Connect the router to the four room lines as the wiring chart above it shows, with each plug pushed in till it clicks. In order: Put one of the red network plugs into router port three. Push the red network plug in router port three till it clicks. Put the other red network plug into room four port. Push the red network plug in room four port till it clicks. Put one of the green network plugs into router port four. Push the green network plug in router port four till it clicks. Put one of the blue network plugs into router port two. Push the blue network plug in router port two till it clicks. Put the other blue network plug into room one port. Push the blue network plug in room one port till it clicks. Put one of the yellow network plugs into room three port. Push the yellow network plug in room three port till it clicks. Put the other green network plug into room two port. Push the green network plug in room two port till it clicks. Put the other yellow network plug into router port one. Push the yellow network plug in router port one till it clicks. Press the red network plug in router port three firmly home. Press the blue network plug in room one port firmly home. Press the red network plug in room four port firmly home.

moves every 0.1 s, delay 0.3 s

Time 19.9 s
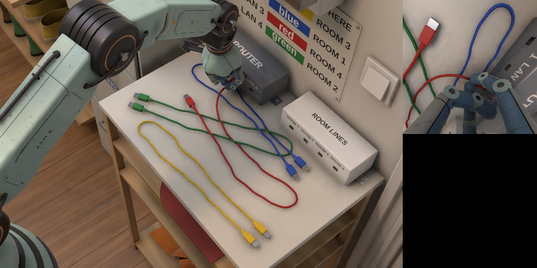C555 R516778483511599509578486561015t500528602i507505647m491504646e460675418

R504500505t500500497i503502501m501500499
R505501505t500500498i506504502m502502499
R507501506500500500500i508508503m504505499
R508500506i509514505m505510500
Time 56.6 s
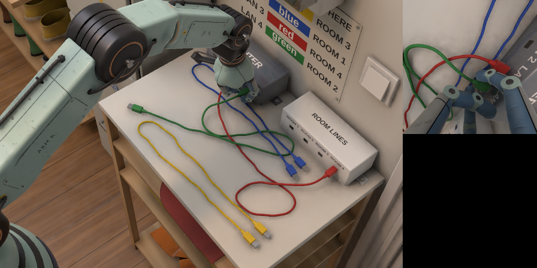C555 R523779474511599509578486561024t500528603i514508647m486508648e464674414

Ri494497498m502499499
Ri493495498m504499498
Rt500500499i491495497m506498497
Ri491495496m507498497
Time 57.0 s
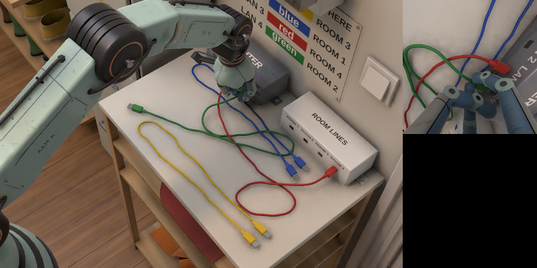C555 R523779474511599509578486561019t500528603i510506647m490505647e464674414

Ri491495495m509498496
Ri492496494m511498495
Rt500500501i494497495m513498494
hold
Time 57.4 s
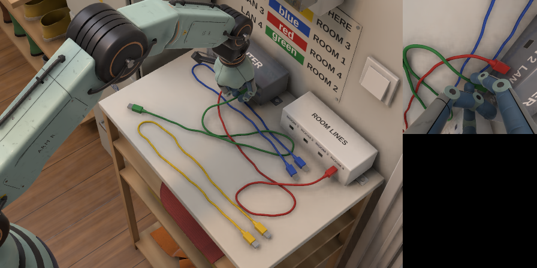C555 R523779474511599509578486561017t500528602i508505648m489505647e464674414

hold
hold
R501500500
R502499501
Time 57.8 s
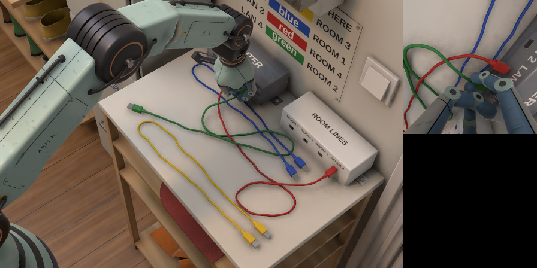C555 R523779474511599509578486561017t500528603i510505647m492505647e464674414

R504499501
R505499501
R506500503
R507500505
R507500506
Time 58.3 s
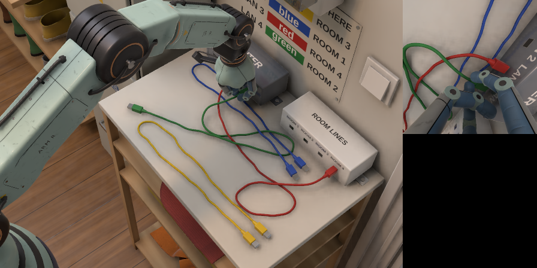C555 R523779474511599509578486561016t500528602i511503646m492503646e464675414

R507500505i496508502m498508503
R506499505i494512503m496516505
R506499505t500500498i495512503m493519506
Rt500499497i496513503m492520506
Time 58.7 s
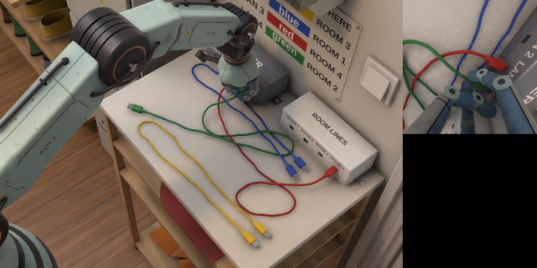C555 R525779475511599508578486561016t500528603i512498645m493497644e465678415

Ri497514501m493520504
Ri498514500
hold
R503499501t500501501i498509499m510485495
